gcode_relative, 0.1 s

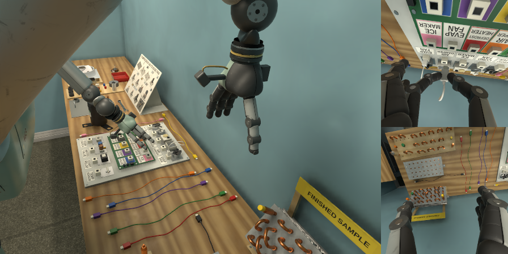R 539 -146 522, 0 0 -100, 0 100 0, 126, tips 0 -75 145, 23 74 147, 0 74 147, -23 74 147. L 465 470 118, 65 -2 -76, -5 100 -7, 8, tips 0 14 143, 23 -77 145, 0 -12 145, -23 -81 144. Base. Camera 262 -538 807, 34 78 -53, 92 -38 5

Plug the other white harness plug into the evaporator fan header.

T1 G91 G1 X0.5 Y0.1 Z-0.2
T2 G91 G1 X-0.9 Y1.6 Z-7.0 A0.0 B0.0 C-0.4 S0.0
T2 M100 (thumb) 0.0 3.9 4.9
T2 M100 (index) 0.0 2.3 1.3
T2 M100 (middle) 0.0 -3.6 7.5
T2 M100 (ring) 0.0 2.3 1.4
